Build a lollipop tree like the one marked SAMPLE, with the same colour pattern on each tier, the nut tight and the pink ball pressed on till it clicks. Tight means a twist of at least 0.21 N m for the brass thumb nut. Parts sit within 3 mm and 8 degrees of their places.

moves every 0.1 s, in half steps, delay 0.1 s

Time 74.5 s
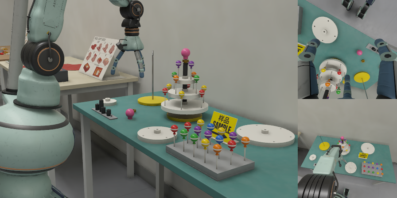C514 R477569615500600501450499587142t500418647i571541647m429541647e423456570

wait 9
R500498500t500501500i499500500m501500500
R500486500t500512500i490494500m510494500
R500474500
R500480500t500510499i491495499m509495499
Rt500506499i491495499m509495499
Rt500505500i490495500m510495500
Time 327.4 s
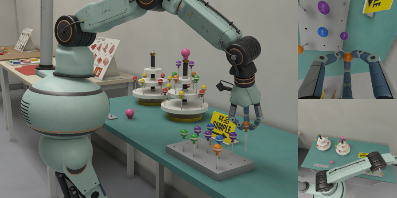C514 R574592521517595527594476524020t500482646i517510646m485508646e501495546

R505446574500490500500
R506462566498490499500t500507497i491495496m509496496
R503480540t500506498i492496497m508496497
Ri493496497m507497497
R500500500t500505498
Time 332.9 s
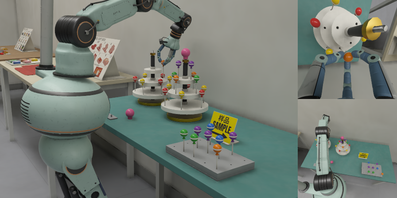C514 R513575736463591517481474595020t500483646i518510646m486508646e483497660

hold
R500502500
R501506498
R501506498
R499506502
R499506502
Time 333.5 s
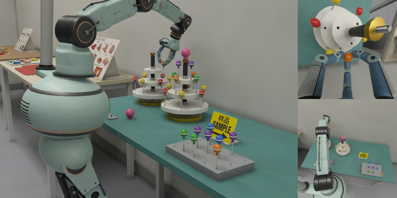C514 R513576736463591517481474595020t500483646i518510646m486508646e483497660

R501506502
R501504502
R500506500
R500508500
R500510500
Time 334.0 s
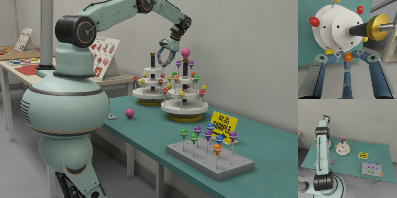C514 R513578737463591517481474595020t500483646i518510646m486508646e483498661

R500512500
R499512498
hold
hold
hold
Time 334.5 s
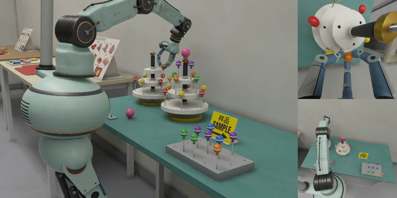C514 R513580736463591517481474595020t500483646i518510646m486508646e484499661

hold
Rt500503499i496498499m503498499
R500498500t500499500i499500500m501500500
Rt500498500i502501500m498501500
Rt500496500i504502500m496502500
Rt500494500i505503500m494504500
Ri503502500
Ri501500500
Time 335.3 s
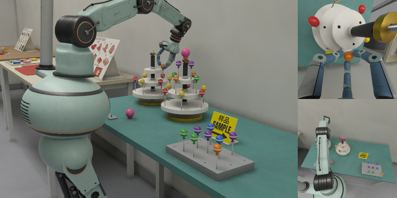C514 R513580736463591517481474595030t500478646i521512647m482510647e484499661

Ri499499500
R502496501t500494500i504502500m494503500
R504480499
R508460494
R508438486
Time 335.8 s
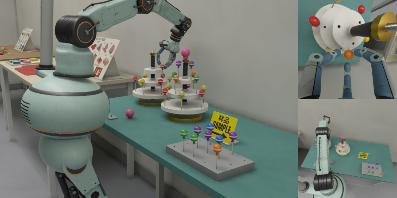C514 R513578736463591517481474595042t500471647i525514647m475514647e484498661

R507424475
R497422447497504497500
R486428419495506496500
R477438400495508496500
R473454386493512496500
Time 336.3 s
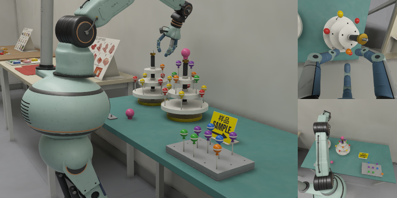C514 R513559725465592517483476595046t500469646i526515647m473515647e480478652

R470470381490512497500
R471484379488512497500
R471500379489514495500
R473510378489514495500
R477520379488514497500
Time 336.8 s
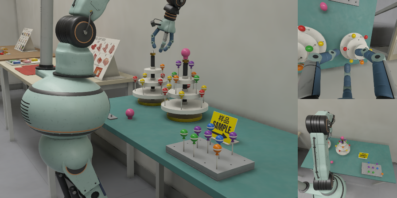C514 R506552692472595515494482598046t500469646i526515647m473515647e468452631

R482526378488514497500
R487532380488512497500
R492536379488512497500
R496538380488514497500
R502538380488514497500
